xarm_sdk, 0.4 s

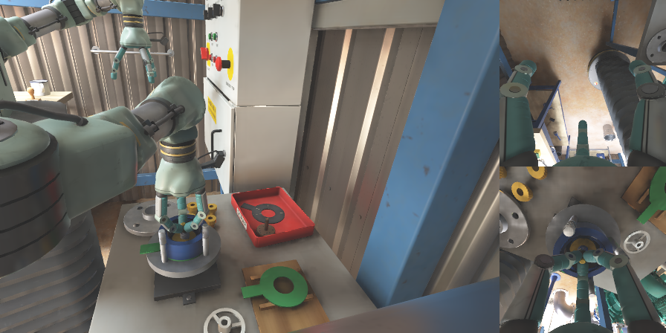R 367 -364 122, 0 0 -100, -29 -96 0, 4, tips 0 -10 144, 8 5 144, -9 5 144. L 438 221 329, 0 0 -100, 21 -98 0, 142, tips 0 82 147, 71 -41 147, -71 -41 147. Base. Camera 235 -782 462, 51 74 -43, 84 -54 5
right.set_servo_cartesian([367.2, -364.1, 122.4, 179.9, 0.2, -17.0])
right.set_gripper_position(21)
right.move_thumb(0.0, -9.7, 144.4)
right.move_index(8.5, 4.8, 144.0)
right.move_middle(-8.6, 5.0, 144.1)
left.set_servo_cartesian([438.4, 220.5, 329.1, -180.0, 0.0, 12.1])
left.set_gripper_position(850)
left.move_thumb(0.0, 82.0, 146.6)
left.move_index(71.1, -41.0, 146.5)
left.move_middle(-71.1, -41.0, 146.5)
base.move(0.0, 0.0, 0.0)

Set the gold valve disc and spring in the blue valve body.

right.set_servo_cartesian([367.2, -364.1, 123.0, 179.9, 0.2, -17.0])
right.set_gripper_position(50)
right.move_thumb(0.0, -11.8, 144.5)
right.move_index(11.0, 6.4, 144.7)
right.move_middle(-11.4, 6.4, 144.5)
left.set_servo_cartesian([438.5, 220.5, 329.1, -180.1, 0.1, 12.1])
base.move(0.1, 0.0, 0.0)
